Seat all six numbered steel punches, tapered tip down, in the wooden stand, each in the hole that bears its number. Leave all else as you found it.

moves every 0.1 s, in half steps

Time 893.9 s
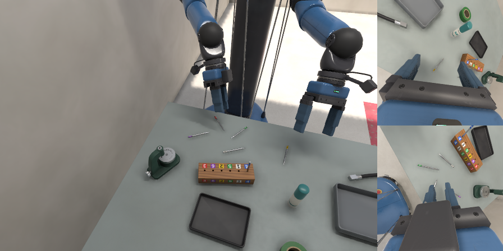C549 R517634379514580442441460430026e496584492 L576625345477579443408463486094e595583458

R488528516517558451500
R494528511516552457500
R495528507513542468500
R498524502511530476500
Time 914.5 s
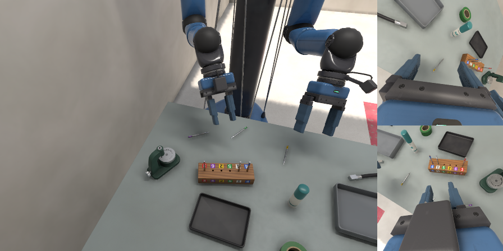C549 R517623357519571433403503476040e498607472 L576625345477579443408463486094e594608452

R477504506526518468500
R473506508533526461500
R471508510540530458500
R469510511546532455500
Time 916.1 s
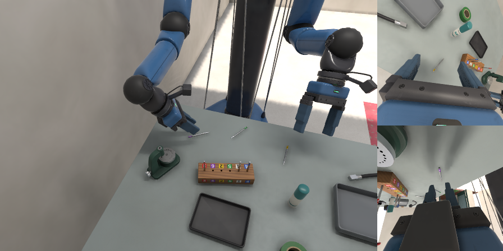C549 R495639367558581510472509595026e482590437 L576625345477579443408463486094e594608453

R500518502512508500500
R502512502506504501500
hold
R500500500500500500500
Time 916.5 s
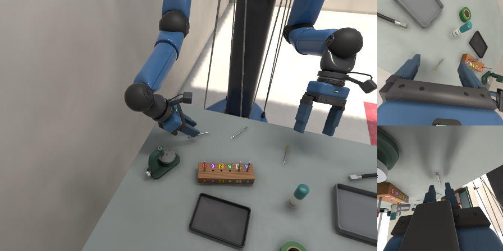C549 R495643367559580515476499597026e481589435 L576625345477579443408463486094e594608453

hold
hold
hold
R502520500
R502536500498500500500
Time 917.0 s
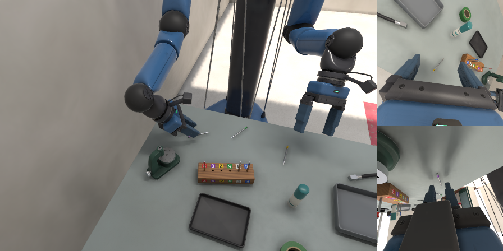C549 R495645367559579515476500597026e481588435 L576625345477579443408463486094e594608453

R500528500
R500514500
R500506500
hold
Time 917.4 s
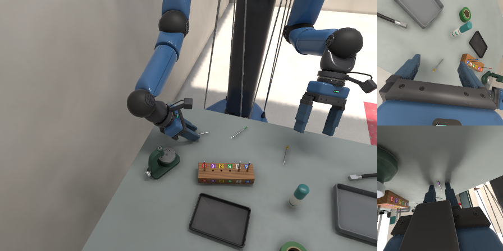C549 R495649367559580514476500597026e481588435 L576624345477579443408463486094e594608452

R500504500
R500504500500500500474
hold
hold
hold
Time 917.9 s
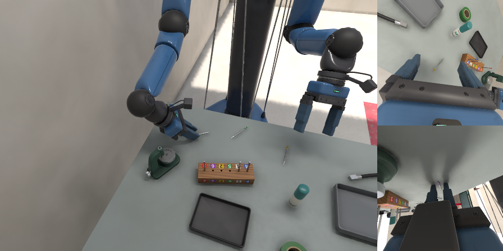C549 R495649367559580514476500597011e481588434 L576624345477579443408463486094e594608453

hold
hold
hold
hold
R502492500494498501500
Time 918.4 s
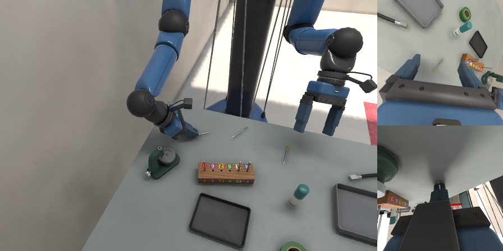C549 R495649367559580514476500597003e481588435 L576624345477579443408463486094e594608453

R502480498486494500500
R503466493474486502500
R504458489462480502500
R507456479450474505500
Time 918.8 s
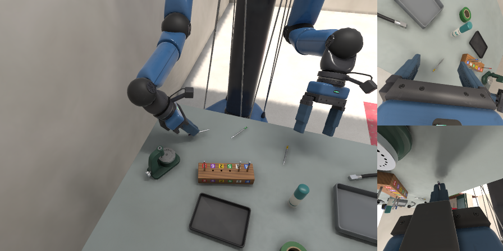C549 R496643366557582506469515594003e483593440 L576625345477579443408463486094e594608452

R510460470443470509500
R513466462441468513500
R514470457444468516500
R514472456444468520500
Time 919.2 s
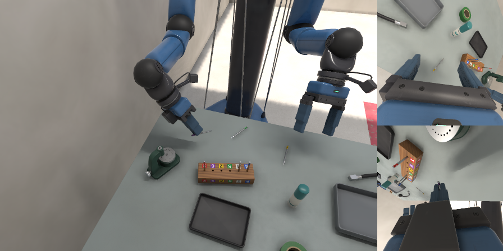C549 R498635358552584483446548570003e486597446 L576624345477579443408463486094e594608453

R515474453445468522500
R515476453445470526500
R515478453446470530500
R515482453448472534500
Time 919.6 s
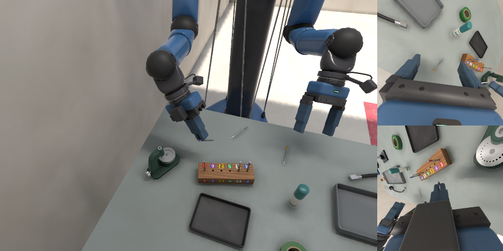C549 R502629347542579456421556525003e490599450 L576625345477579443408463486094e594608452

R513486454451474538500
R512488456451474540500
R512492458454474541500
R511498464460478542500
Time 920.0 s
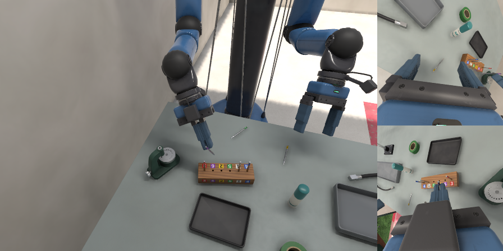C549 R504626338532572438407536494003e493601453 L576625345477579443408463486094e594608452

R510502470465484540500
R507506481474488532500
R504508487481492523500
R503508491488494514500
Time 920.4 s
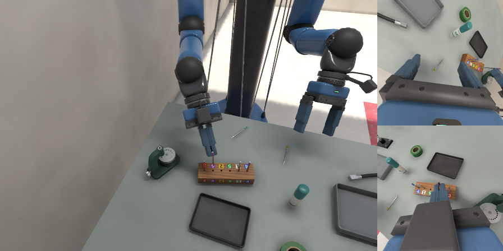C549 R506627331521562424403504476003e496602455 L576625345477579443408463486094e594608452

R501508496495498507500
R500504498498500502500
hold
hold
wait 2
